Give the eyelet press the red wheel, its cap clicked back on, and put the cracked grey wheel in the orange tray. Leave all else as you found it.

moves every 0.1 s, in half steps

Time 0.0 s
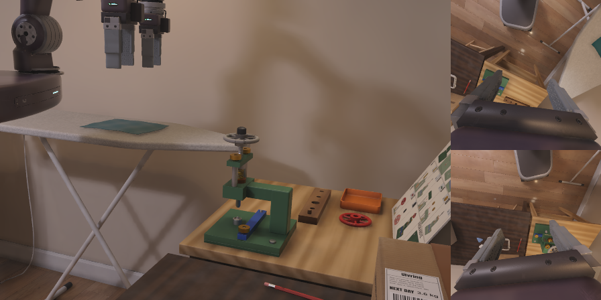C514 R449514487501600500504500600094e388424483 L453519563501600500504500600094e394426572

R498498501 L498498501
B503501497
B510505489
L500500500 B520511477
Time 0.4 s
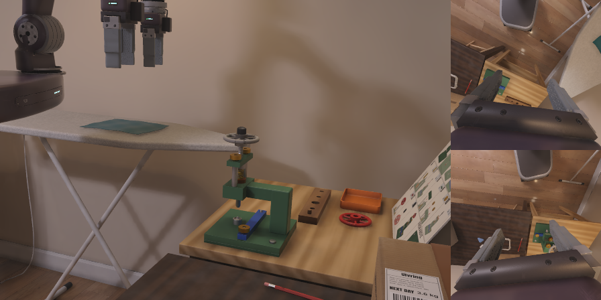C514 R450514486501600501506499600094e389424484 L456519561501600500506500600094e397426573

B530516465
R509502505 B540519456
B548522448
B553525441
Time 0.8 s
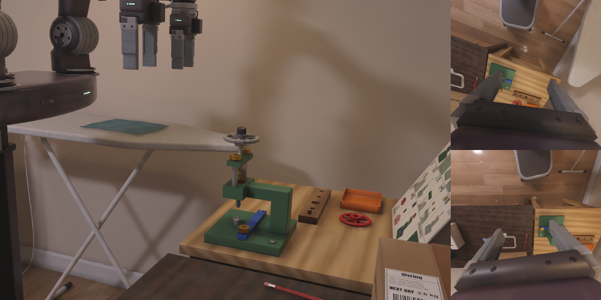C514 R462514481501600500520500598094e400424486 L478519555501600500520500598094e418426574

B557527435
B560527432
B561527432
B559527434
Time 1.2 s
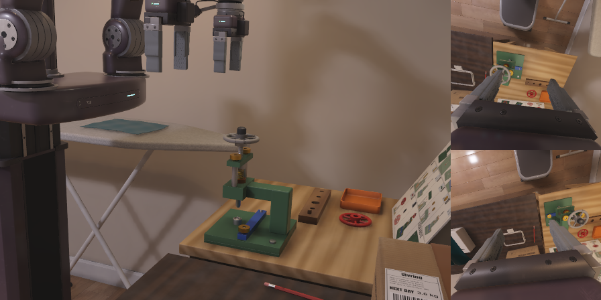C514 R477514470501600500539500592094e416424488 L508519539500600500539500592094e452426570

B556526437
B551524443
B545521451
B536518459
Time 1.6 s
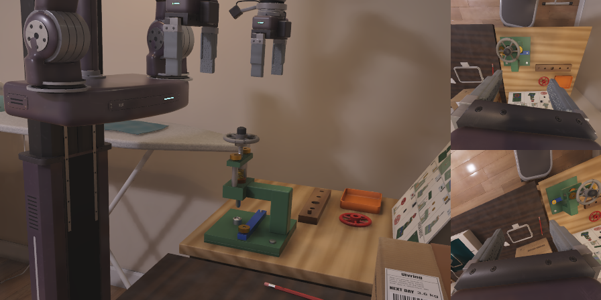C514 R488515459501600500554500584094e431424487 L529520522500600500553500585094e480426561

B527513469
B517508481
B507503492
hold
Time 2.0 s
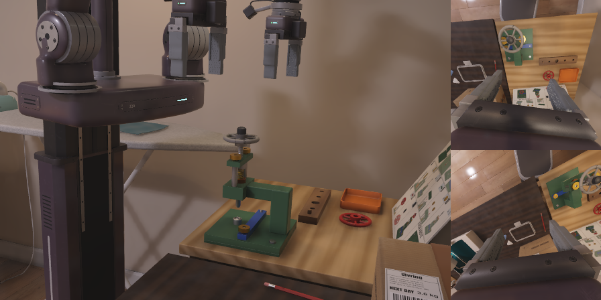C514 R490515455501600500558500581094e436424486 L535519516500600500558500582094e490426557

hold
hold
hold
hold
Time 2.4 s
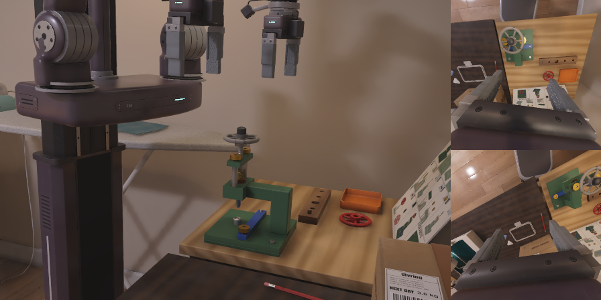C514 R489514455501600500558499581094e436424485 L534519516500600500557500582094e490426556

hold
hold
hold
R506508524500500500460 L505510517500496500460
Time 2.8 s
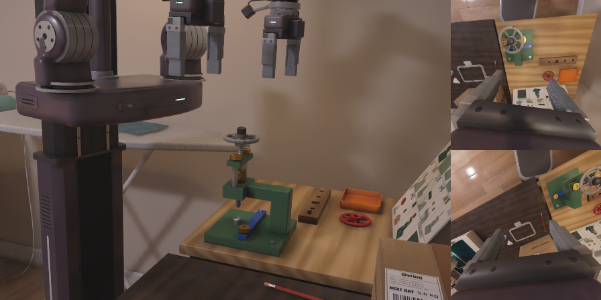C514 R489515456501600500558499581094e436424485 L534519516501600500557500582093e490426556

R518518549500500500460 L517522534500492500460
R531528574500500500460 L527536554500486500460
R535534589500500500488 L532544567500484500484
R538538595 L535548574500482500500
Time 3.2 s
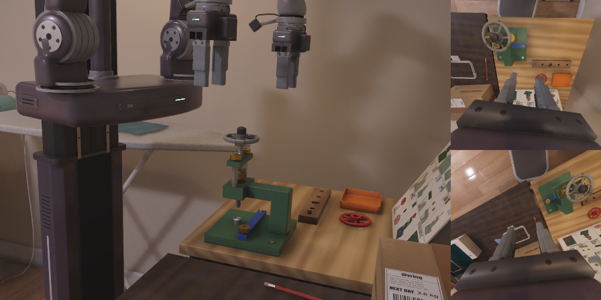C514 R496521472500600500558500581043e440425488 L541528528500600500548501587038e494427558

R538540597 L535548574500482500500
R537542597 L531546569502482499500
R536540596 L529542564501484497500
R536542596 L523530549501488497500
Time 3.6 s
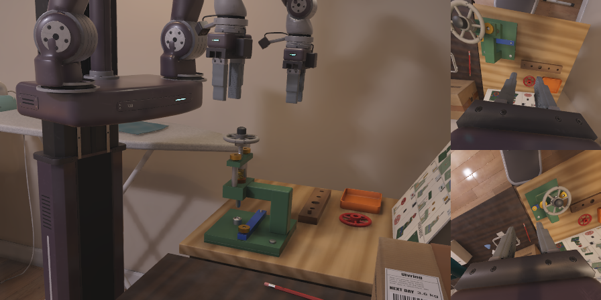C514 R505531492500600499558501581043e450429493 L548538542500600499537501593038e502430560

R535544594500500500500 L514518533502492499500
R535546589 L504508516502496499500
R532546582 L500502504
R520542557
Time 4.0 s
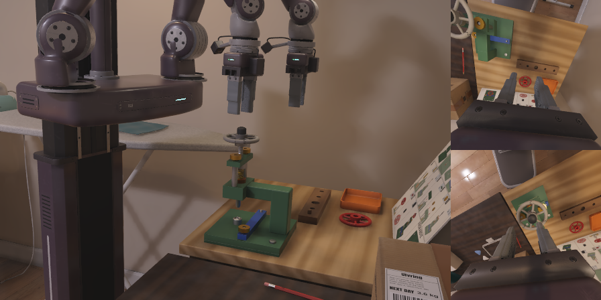C514 R512541510499600499558502581043e461436502 L549540546500600500535500594038e504431561

R508534529
R503518512
R499506503
hold
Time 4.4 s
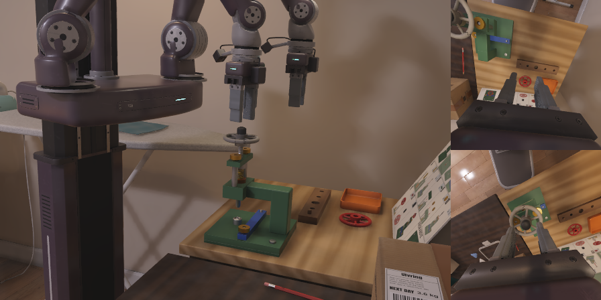C514 R513545513499600499558501581043e465438504 L549540545500600500535500594038e504431561

hold
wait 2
R496496500 L496496500
L493496499
R495496498
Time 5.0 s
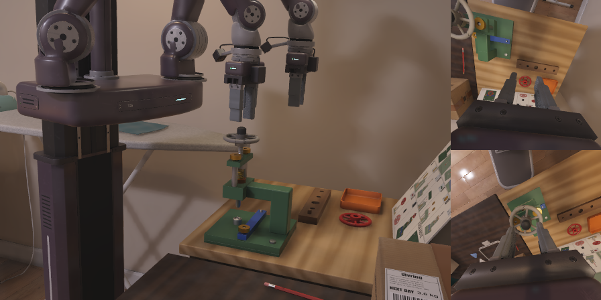C514 R513544513500600500558500581043e465438504 L549540545500600500535500594038e504431561

hold
hold
hold
R498516501
R499532503
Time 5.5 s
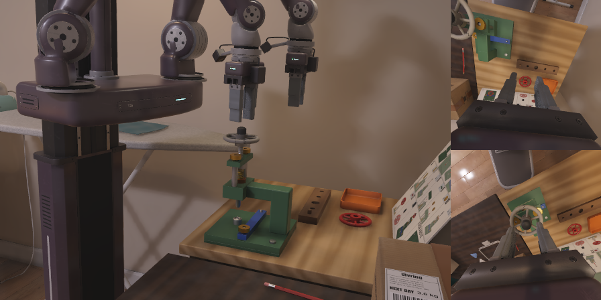C514 R513545513500600500558501581043e465439504 L549540545500600500535500594038e504431561

R498534501502498499500
R497528499
R497516499
hold
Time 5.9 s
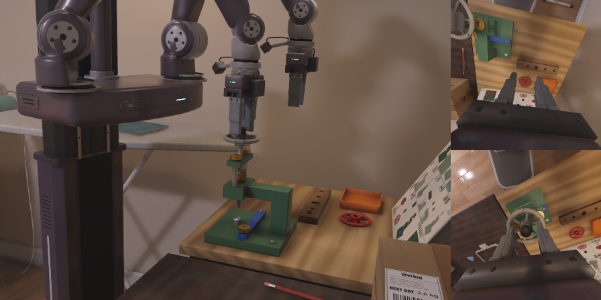C514 R513552513500600500557500582043e469442504 L549540545500600500535500594038e504431561

hold
R496498500499500498460
R496498500499500498460
R497498499500500500471
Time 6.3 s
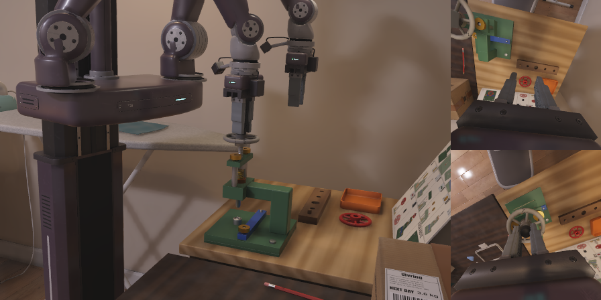C514 R513552513500600500557500582021e468442505 L549540545500600500535500594038e504431561

hold
R498496501
R497482499
R497468499
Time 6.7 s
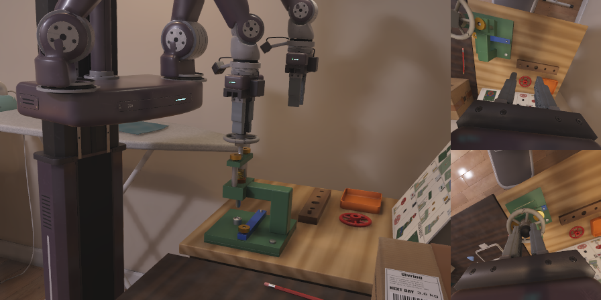C514 R513551513500600500557500582021e468441504 L549540545500600500535500594038e504431561

R496456500
R492462492 L493498499
R484466468 L481498486
R472474438 L465498469
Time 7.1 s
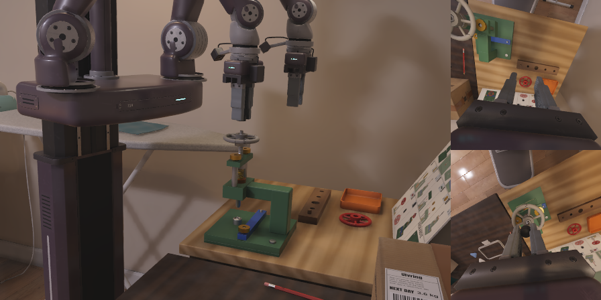C514 R512543510500600500557500582021e463437502 L547540545500600500535500594038e503431561

R460482415 L446498449
R454488402 L432498437
R453492398 L425500434
R453496398 L425500434
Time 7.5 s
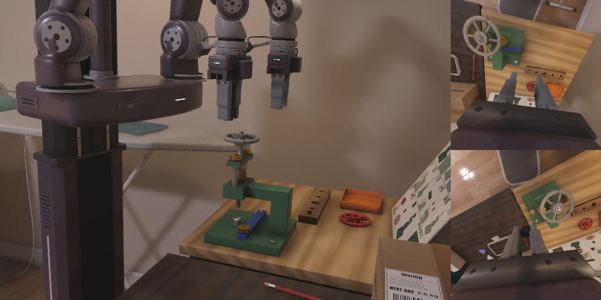C514 R504540490501600501557499582021e456432493 L535540532501600500535499594038e496429557

R454500402 L425502434
R459500409 L427506435
R467500427 L431512438
R477500451498500501500 L437516444498502501500
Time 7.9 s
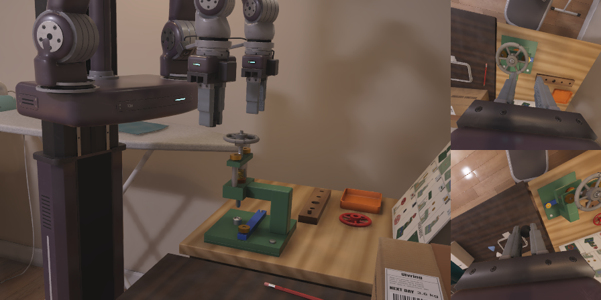C514 R495540471501600501557499582021e451431485 L520541518501600501535499594038e491430551

R488500477 L456520462
L477520481
L491514495
hold
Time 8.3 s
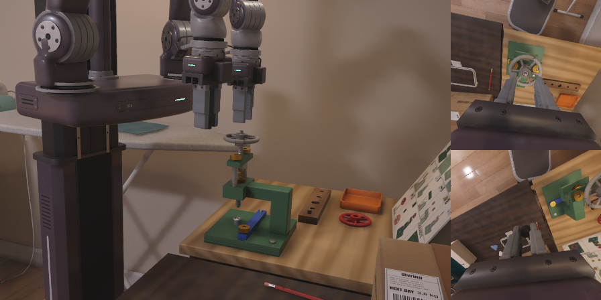C514 R494540468500600500558500582021e451431484 L514545512500600500535500594038e490431546

hold
hold
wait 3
R499498503 L499498503
hold
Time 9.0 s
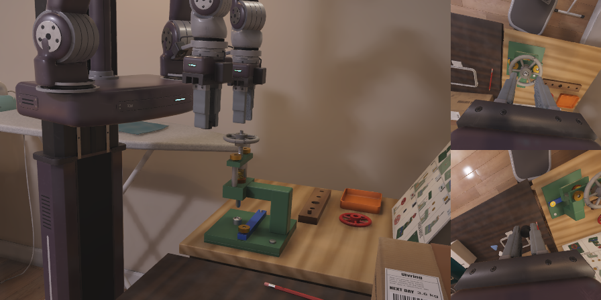C514 R494540468500600500558500582021e451431484 L514545512500600500535500594038e490431546

hold
hold
L498520501500498500500
L498540501
L498542501
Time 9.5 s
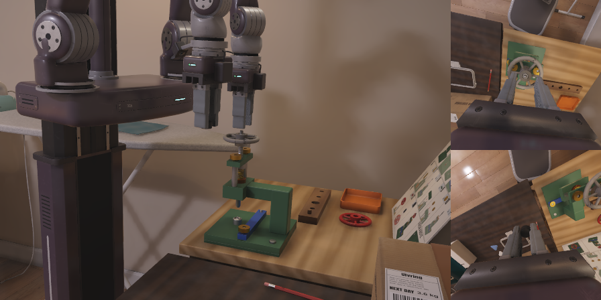C514 R494540468500600500558500582021e451431484 L514550512500600500535500594038e492434543

L498534501
L498520501
hold
hold
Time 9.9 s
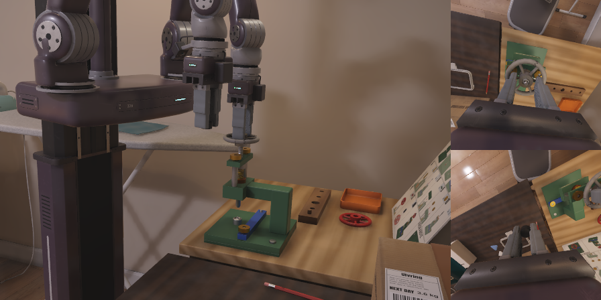C514 R494540468500600500558500582021e451431484 L514555512500600500535500594038e494436540

hold
L498498501502500499462
hold
L498498501500500500500
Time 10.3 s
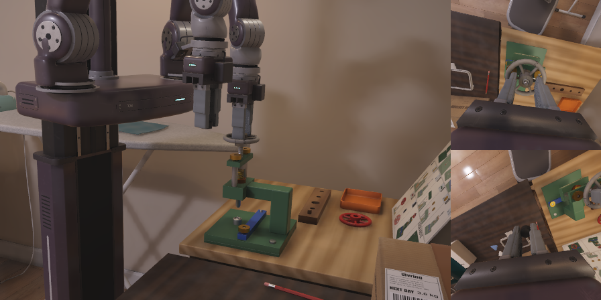C514 R494540468500600500558500582021e451431484 L514555512500600501534499594038e494436540

hold
hold
hold
hold
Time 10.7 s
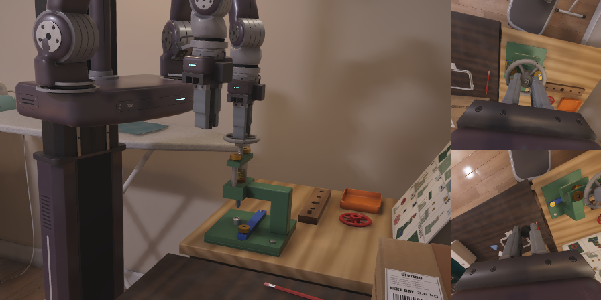C514 R494540468500600500558500582021e451431484 L514555512500600500534500594024e494436540

hold
L498494501
L499474503
L499452503
L505440507
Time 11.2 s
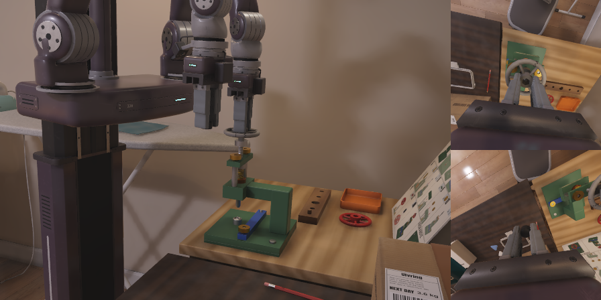C514 R494540468500600500558500582021e451431484 L514550512500600500534500594024e492433544

L516440513
L547464530
L577494548500498500500
L590520555
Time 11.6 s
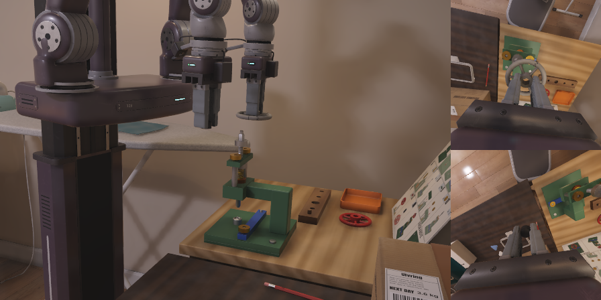C514 R494540468500600500558500582021e451431484 L523542518499600499534501594024e493430550

R501500502 L591534557502498499500
L589542556
L586548555501498497500
L585552553
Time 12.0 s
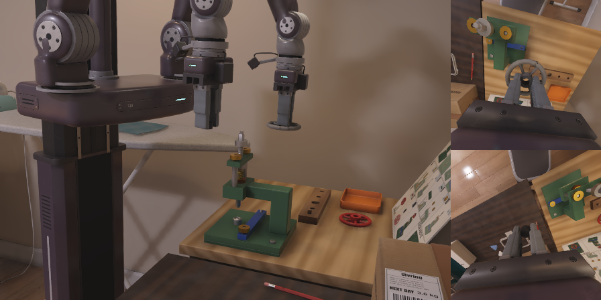C514 R494540468500600500558500582021e451431484 L542551530499600500533501594024e508437551

L585552553501498497500
L583554554501496497500
L583556554
L583556552
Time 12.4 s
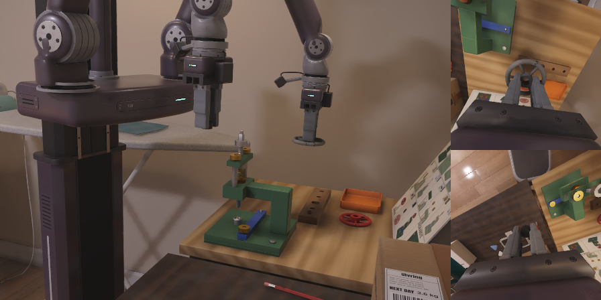C514 R494540468500600500558500582021e451431484 L561562541499600500531501595024e524447554

L583556552501498497500
L583558552
L582558550500498496500
L580558551500498496500
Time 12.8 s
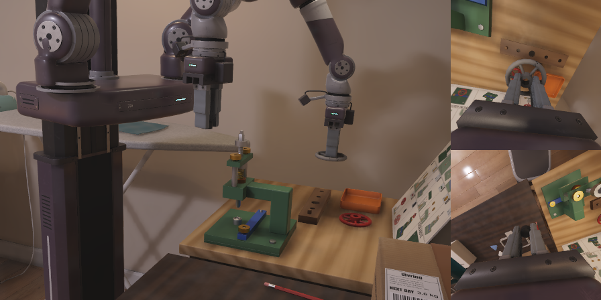C514 R494540468500600500558500582021e451431484 L579575552499600500530500595024e537461560

L580560551501498497500
L579562549501498497500
L578564547501496497500
L574564547
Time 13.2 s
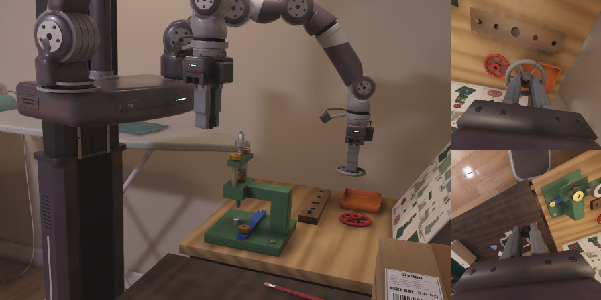C514 R494540468500600500558500582021e451431484 L596588563499600500528500596024e548480566

L565564542
L545556529
L523542514
L507522506
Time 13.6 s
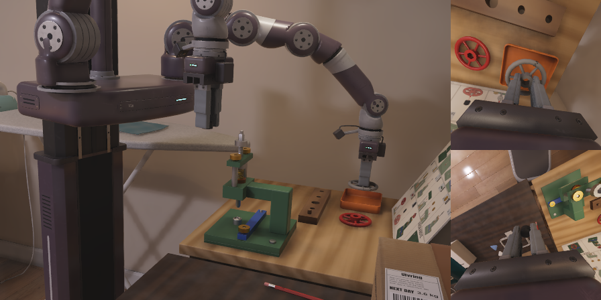C514 R495540468500600500558500582021e451431484 L606600569499600500528500596024e552499570

hold
hold
L497498499
hold
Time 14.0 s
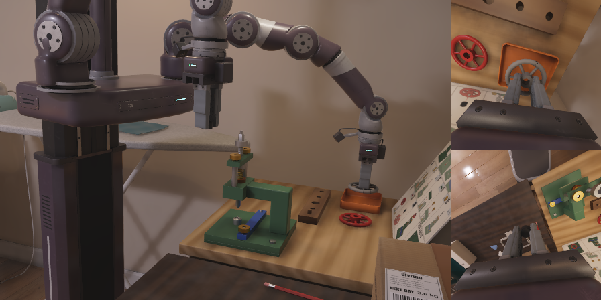C514 R494540468500600500558500582021e451431484 L607601570500600500527500596024e552500570

hold
L496514502
L493530503
L494538502
